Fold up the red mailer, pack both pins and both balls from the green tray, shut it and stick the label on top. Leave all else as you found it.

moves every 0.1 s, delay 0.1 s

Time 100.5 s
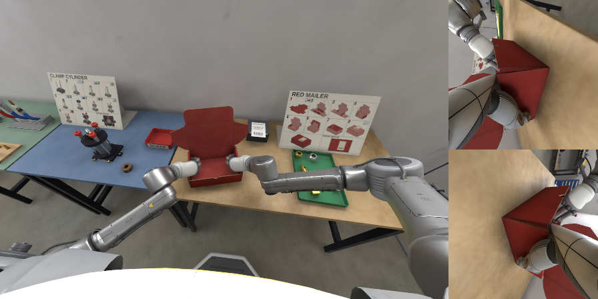C549 R521657370509557581404526492007t518549633i524573635m506572634r489569631e616590307 L462657362481561577402492482006t517460634i525437634m507438635r488438631e391628255 E506550

Rt500506498 Lt500494498
Rt500506498 Lt500493498
Rt500503499i500498500 Lt500496499i500501500
Rt500501500i499500500 Lt500499500i500500501m500499500
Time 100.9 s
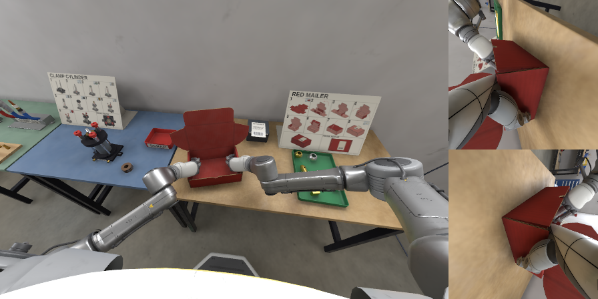C549 R521657370509557582404526493007t518549633i525574635m506572635r489569631e616590307 L462657362481561577402492482006t517461634i525437634m507438635r488438631e392628255 E506550

Rt500499500m500501500r500501500 Lt500501500i500499500r500499500
Rt500499500i500501500 L497513501
Rt500499500m500502500r500502500 Lt500501500i500498500m500499500r500498500
R501511502t500499500i500501500m500502500r500502500 Li500498500m500498500r500498500
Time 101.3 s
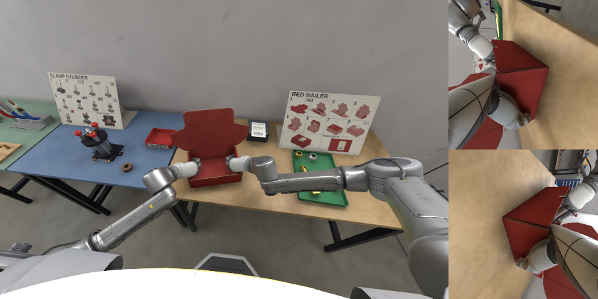C549 R521657370510557582404526493011t518547634i524575635m506573635r489570631e616590307 L462657362481561577402492482009t516463634i525436634m507437635r488437631e391628255 E506550

Rt499496499i500505499m500505500r500505500 Lt500502500i500497500m500497500r500497500
Rt498487500i500509500m500507501r500507500 Li500499500
Rt497481499r500505500 Lt500502499i500501500
Rt497478499i501504500m500502500r500501500 Lt500501500i500501500m500498500r500498500
